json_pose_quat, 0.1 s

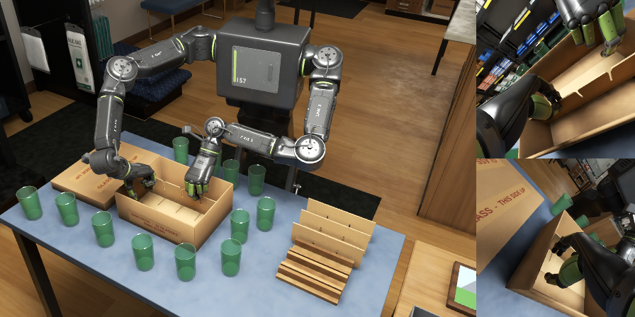R 482 -251 80, -3 15 -99, -99 16 5, 47, tips 15 16 124, 24 77 125, 6 78 125, -10 40 66, -21 39 60. L 435 -85 81, 3 2 -100, -99 16 -3, 0, tips 15 -41 124, 23 -54 125, 6 -54 125, -9 -40 59, -21 -40 53. Base. Camera 1361 344 981, -77 -24 -60, -32 95 3
{"right": {"position": [0.482, -0.251, 0.080], "rotation": [0.038, -0.643, 0.762, 0.065], "gripper": 0.047, "thumb": [0.015, 0.016, 0.124], "index": [0.024, 0.077, 0.125], "middle": [0.006, 0.078, 0.125], "ring": [-0.010, 0.040, 0.066], "little": [-0.021, 0.039, 0.060]}, "left": {"position": [0.435, -0.085, 0.081], "rotation": [0.016, -0.648, 0.762, -0.003], "gripper": 0.000, "thumb": [0.015, -0.041, 0.124], "index": [0.023, -0.054, 0.125], "middle": [0.006, -0.054, 0.125], "ring": [-0.009, -0.040, 0.059], "little": [-0.021, -0.040, 0.053]}, "base": [0.000, 0.000, 0.000]}

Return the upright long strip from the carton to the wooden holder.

{"right": {"position": [0.482, -0.251, 0.079], "ring": [-0.010, 0.040, 0.065]}, "left": {"position": [0.435, -0.085, 0.087], "rotation": [0.013, -0.620, 0.784, -0.005], "thumb": [0.017, -0.053, 0.119], "index": [0.022, -0.048, 0.123], "middle": [0.006, -0.049, 0.123], "ring": [-0.010, -0.041, 0.057]}}
